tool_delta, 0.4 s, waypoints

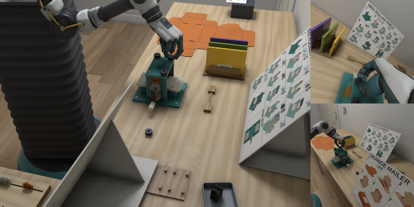R 48 584 1036, 0 100 0, 86 0 -50, 9, tips 7 35 122, 25 60 125, 6 58 124, -10 41 58, -21 40 52. Base. Camera 720, -1 61 79, 100 1 0

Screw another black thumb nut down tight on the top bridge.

R502499500500500508491t510515496i497490496m500494497r500500499l500501499 B500501500
